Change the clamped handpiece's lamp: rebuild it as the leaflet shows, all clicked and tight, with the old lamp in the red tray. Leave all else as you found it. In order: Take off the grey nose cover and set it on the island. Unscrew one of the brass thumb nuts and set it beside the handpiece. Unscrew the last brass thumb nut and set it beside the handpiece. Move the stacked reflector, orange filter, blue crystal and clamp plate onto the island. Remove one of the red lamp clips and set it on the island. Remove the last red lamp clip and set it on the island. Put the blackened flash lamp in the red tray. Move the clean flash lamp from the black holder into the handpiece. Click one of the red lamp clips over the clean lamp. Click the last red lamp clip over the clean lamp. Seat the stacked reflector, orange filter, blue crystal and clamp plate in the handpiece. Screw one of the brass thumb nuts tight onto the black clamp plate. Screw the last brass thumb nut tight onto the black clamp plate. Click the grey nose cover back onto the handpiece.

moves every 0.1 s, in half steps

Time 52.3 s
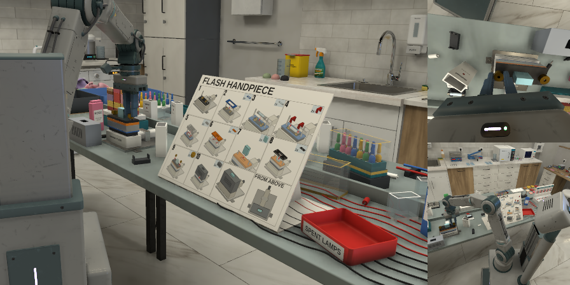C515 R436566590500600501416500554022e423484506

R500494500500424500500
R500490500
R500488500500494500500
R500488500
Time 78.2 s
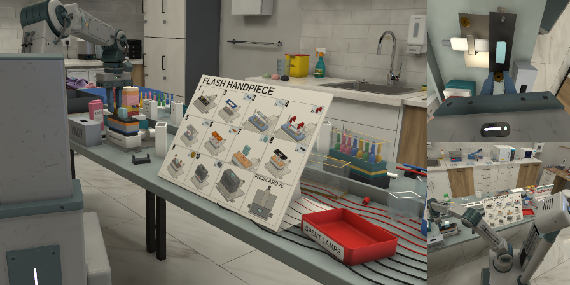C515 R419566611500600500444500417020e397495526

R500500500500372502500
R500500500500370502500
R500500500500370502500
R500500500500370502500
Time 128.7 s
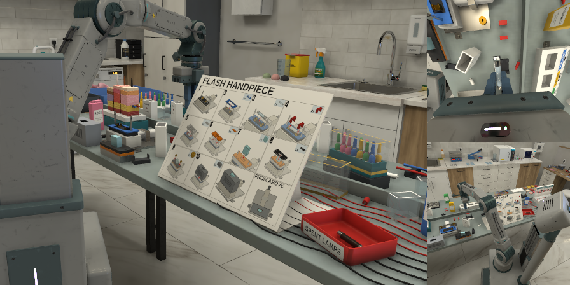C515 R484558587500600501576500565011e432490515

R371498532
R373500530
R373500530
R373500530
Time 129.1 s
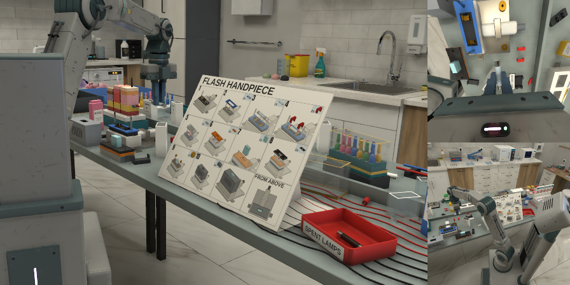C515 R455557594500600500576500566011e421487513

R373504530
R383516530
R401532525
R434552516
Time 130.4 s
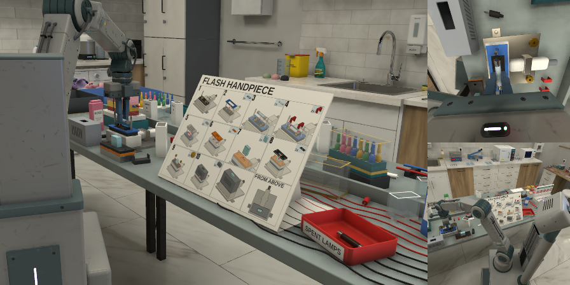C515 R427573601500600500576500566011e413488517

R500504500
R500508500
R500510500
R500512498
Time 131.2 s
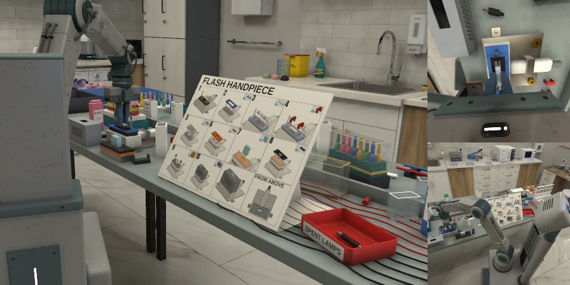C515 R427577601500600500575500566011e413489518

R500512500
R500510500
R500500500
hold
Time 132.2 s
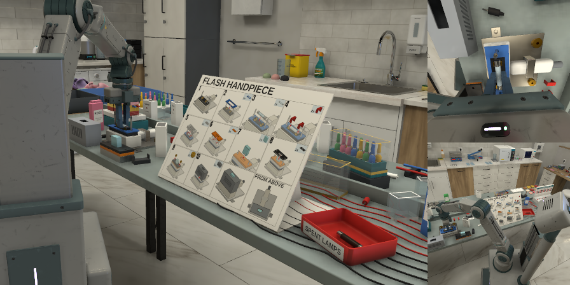C515 R427577601500600500575500566022e413489519

hold
hold
R500496500
R500476500
R502450500
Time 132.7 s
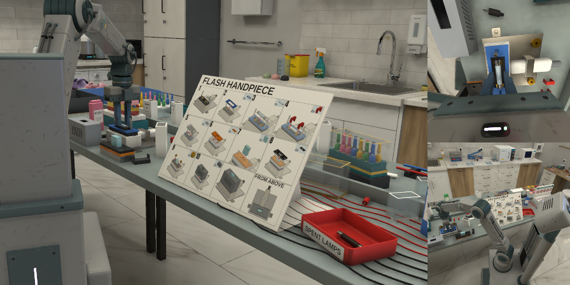C515 R427575601500600500575500566022e413489518

R512418504
R528404507
R565424520
R599458531500500500515
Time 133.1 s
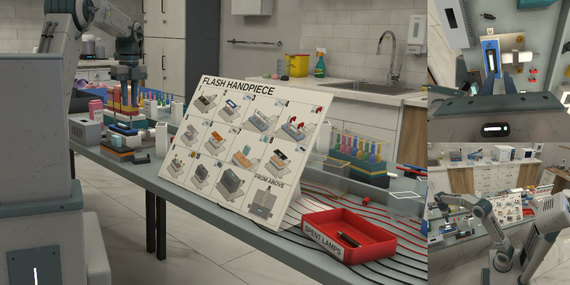C515 R436558603500600500575500566023e415488517

R621488538
R625498540
R623512538
R617530537
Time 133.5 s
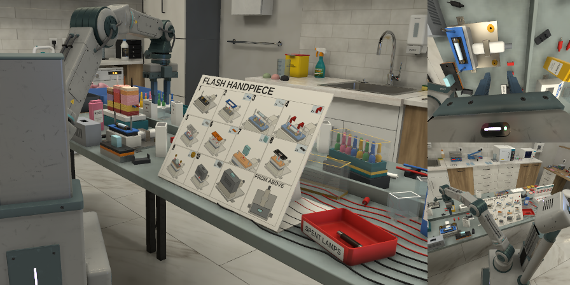C515 R461559611500600500575500566037e426497528

R583564526
R542592513
R510598504
R502586500
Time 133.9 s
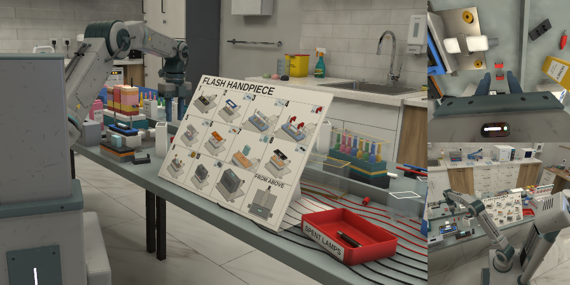C515 R469576613500600500575500566037e433505534

R500566500
R498548500
R498526500
R498510500
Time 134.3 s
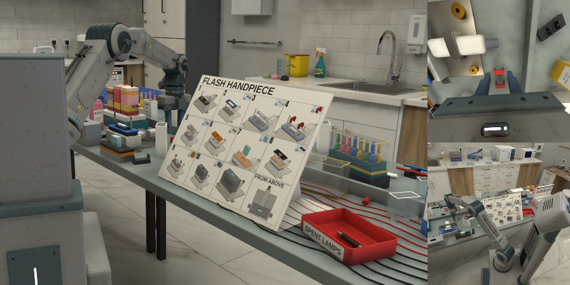C515 R469584613500600500575500566037e433506535

hold
R500500500
hold
R502506500500502500500
R502520500
R500532500500502500500
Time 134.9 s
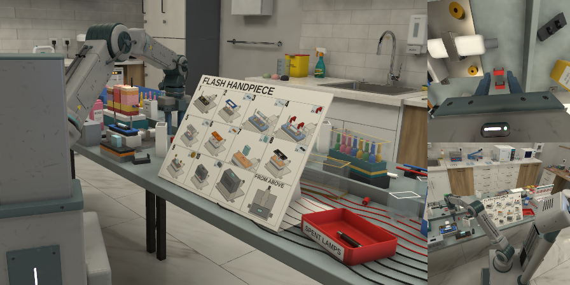C515 R469586613500600500576500565037e433507536

R500532500500504500500
R500522500
R500510500
hold
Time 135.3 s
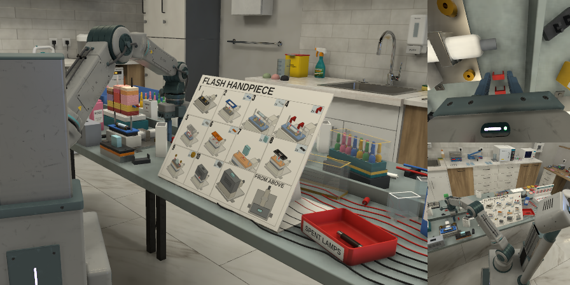C515 R469591614500600500577500564037e433508537

hold
R500500498500500500477
hold
hold
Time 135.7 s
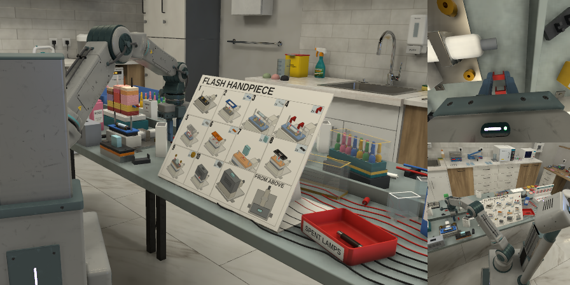C515 R469591613500600500577500564025e433508536

hold
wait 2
R500474500
R500446500
R500412500
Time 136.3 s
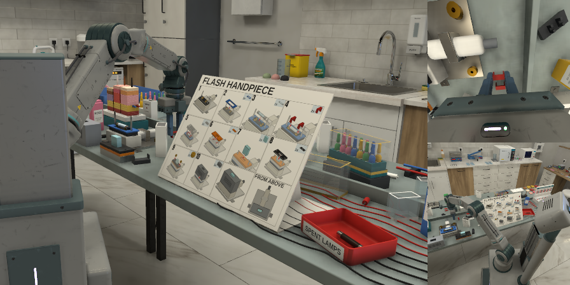C515 R469584613500600500577500564025e433507535

R500396500
R498382500500498500500
R488380498
R454404493
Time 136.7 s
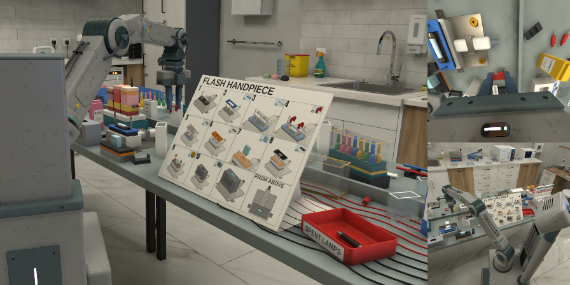C515 R468561613500600500577500564025e432503533

R416436487
R387468481
R377486480
R375500480
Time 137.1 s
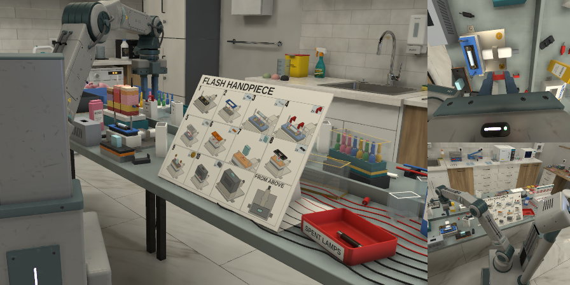C515 R445555610500600500577500564025e422495526

R377504482
R389520483500498500500
R408538485
R442558490
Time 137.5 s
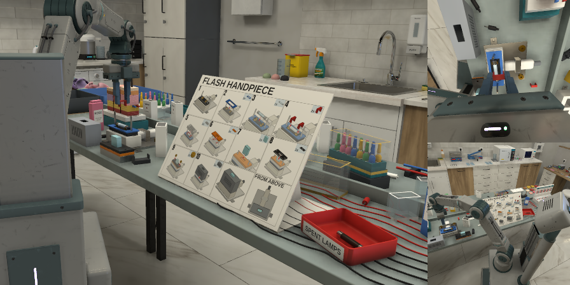C515 R424560606500600500576499565025e413489520

R474564495
R494558500
R500544500
R500524500500498500500
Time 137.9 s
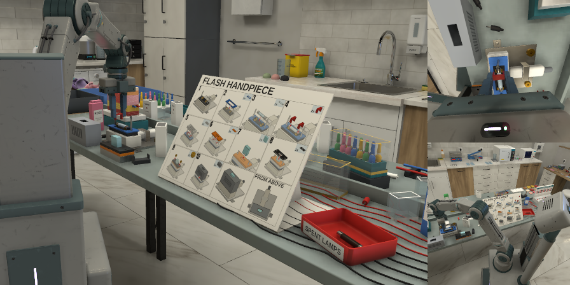C515 R423571606500600500576500565025e412490521

hold
hold
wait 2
R500502500
R500506498
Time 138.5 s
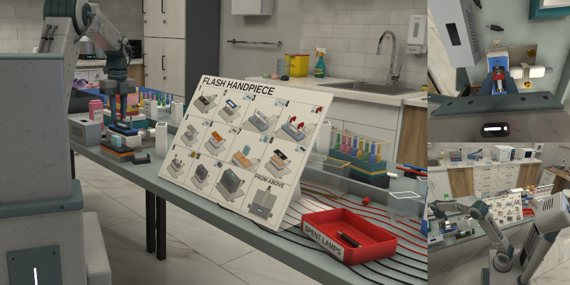C515 R423571606500600500576500566025e412490521

R500510498
R502510500
R500512502
R500512500
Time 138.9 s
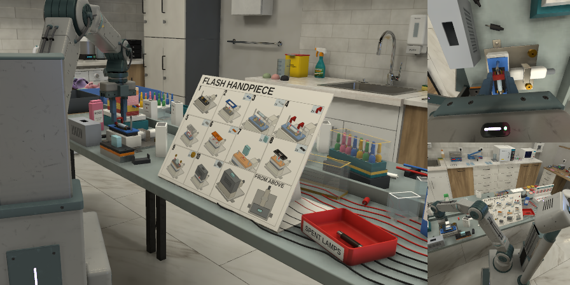C515 R423574606500600500576500566025e412491522

R500512500
R500514498
R500500500
hold
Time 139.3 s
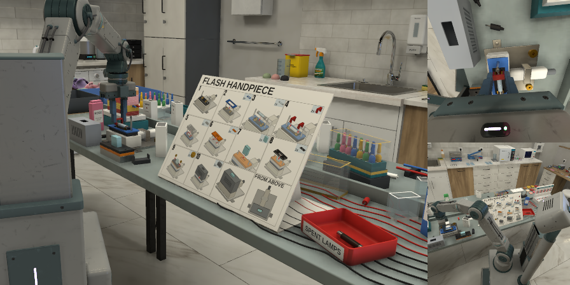C515 R423574606500600500576500566025e412491522

hold
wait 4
R500498500
R500496498
R500500498
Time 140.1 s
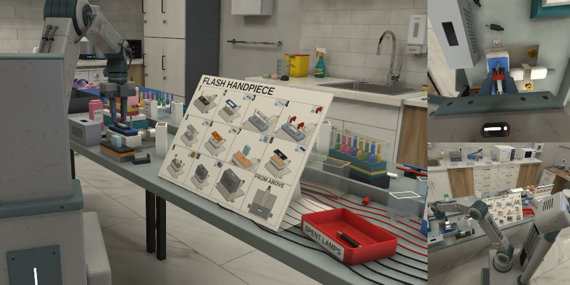C515 R423574606500600500575500566025e412491522

R500506500
R500512500
R500514500
R500514500
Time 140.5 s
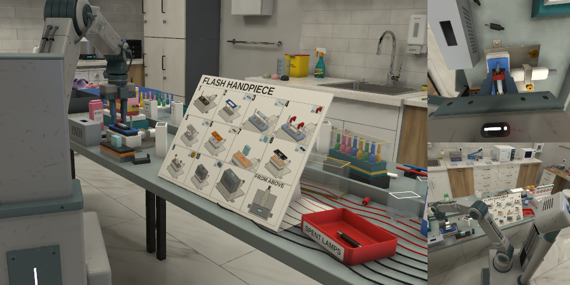C515 R423575606500600500575500566025e412491522

R500512500
R500512500
R500500500
hold
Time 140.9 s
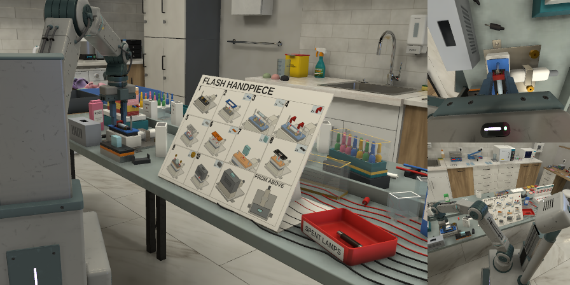C515 R423576606500600501575500566025e412491522

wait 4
R500502500
R500506500
R500510500
R500516500
R500520500
R500526500
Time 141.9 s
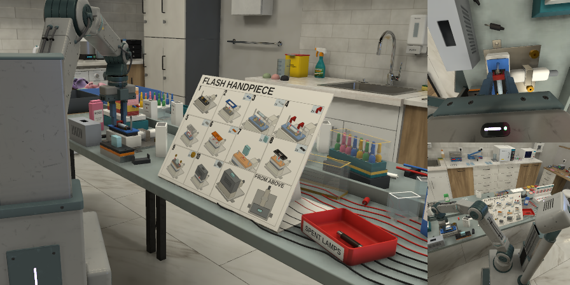C515 R423576606500600501575499566025e412491522

R500530500
R500534500
R500538500
R500544500
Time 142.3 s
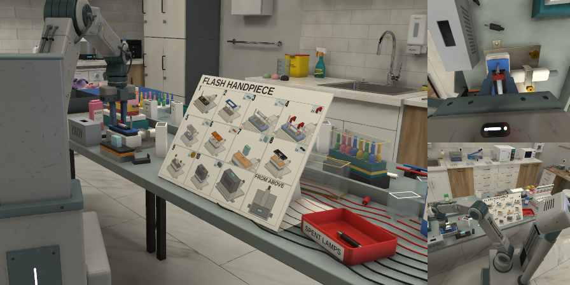C515 R423577606500600502575499566025e412491522

R500502502
hold
hold
hold
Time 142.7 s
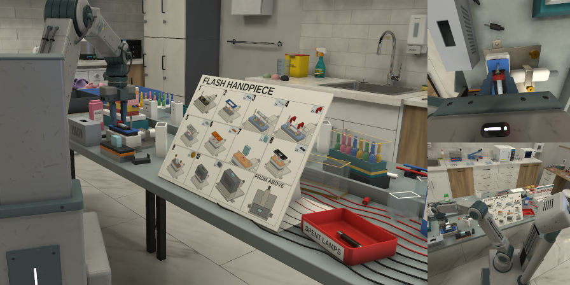C515 R423577606500600500575500566025e412491522

hold
hold
R500500500
R500498498
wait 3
R500498500498502500512
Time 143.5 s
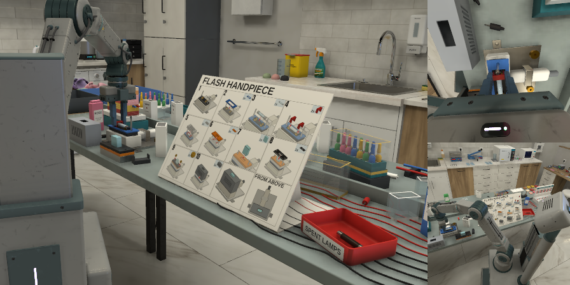C515 R423577606500600501575499566025e412491522

hold
hold
hold
R500488498
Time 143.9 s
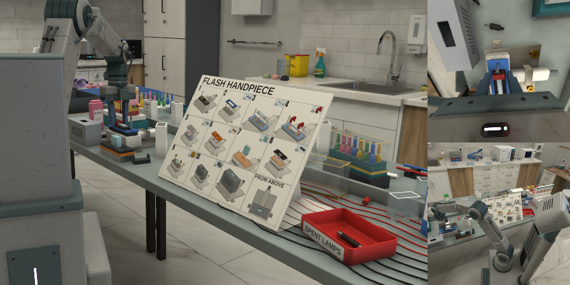C515 R423576606500600500576500565037e412491522

R500464498
R508434500
R522412499
R550418499
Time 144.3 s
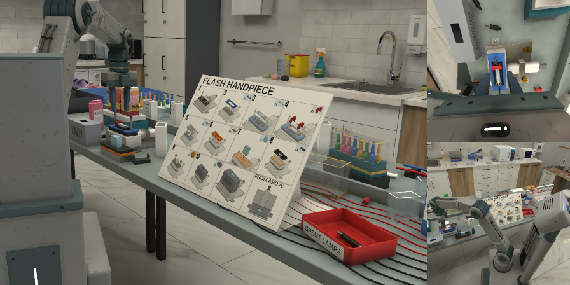C515 R425562606500600500576500565037e412490520

R588446499
R616478499
R628496498
R626500498
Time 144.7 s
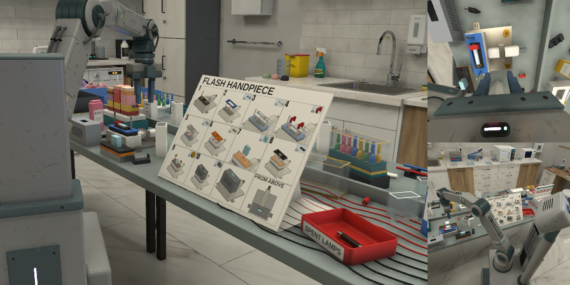C515 R445558605500600500576500565037e420491521

R626502498
R624512498
R616528499
R590554499
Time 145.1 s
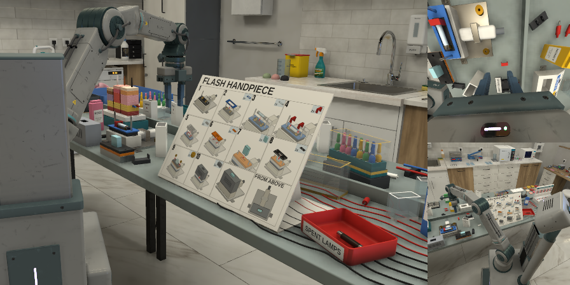C515 R472561605500600500576500565037e431497526

R550582501
R516594500
R502588500
R500568500
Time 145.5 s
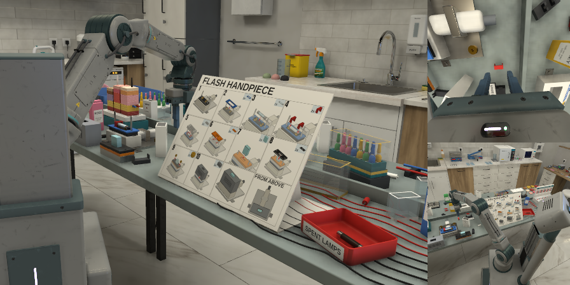C515 R476577605500600499576500565037e435501529

R500550500
R498532500
R500516500
hold
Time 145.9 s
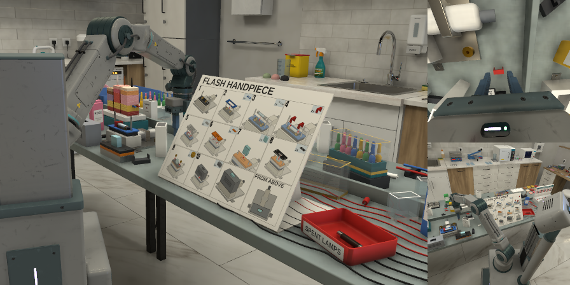C515 R476585605500600500576500565037e435503531

hold
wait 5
R498514500
R498528500502498502500
R498534500
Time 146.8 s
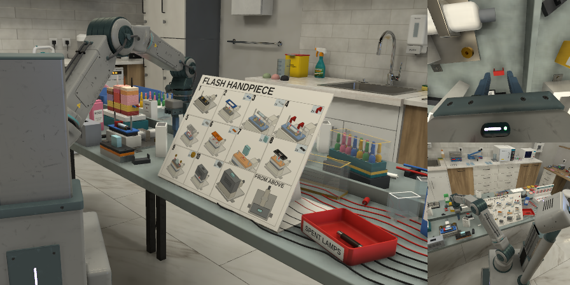C515 R476587605500600500576500565037e435503531

R500526500500498500500
R500514500
hold
hold
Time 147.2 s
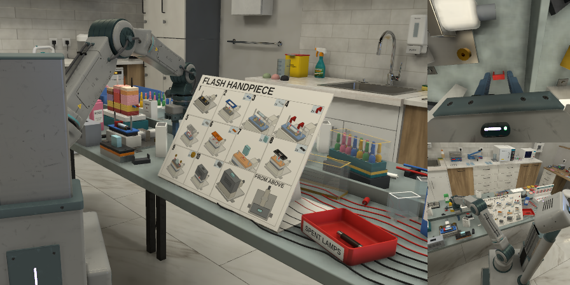C515 R476591605500600500575500566037e436504532

R500500498500500500476
hold
hold
hold
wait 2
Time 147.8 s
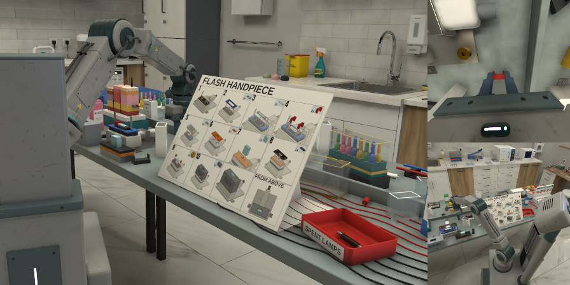C515 R476591605500600500575500566025e436504531

R500472500
R500440500
R500400500
R498380500
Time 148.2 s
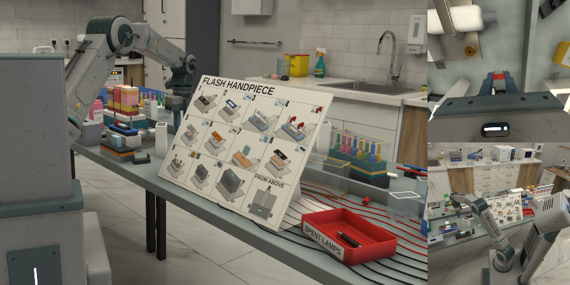C515 R476580605500600500575500566025e435502529

R488370496
R470376493
R429414484
R391456475
